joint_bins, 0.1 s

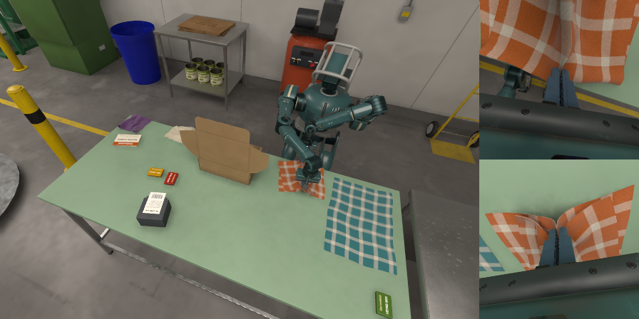R joints 96 -5 -91 37 -80 102 -148, 555 1 870, -16 -3 -99, 20 -98 0, 4. L joints 134 -1 -122 105 119 -56 95, 383 -38 872, 20 3 -98, 13 -99 0, 2. Torso joints 247. Base. Camera 1365 -72 1857, -64 -22 -74, -35 94 2

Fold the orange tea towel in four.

130 127 129 126 129 130 127 14 132 128 128 127 133 126 124 0 128 128 128 128
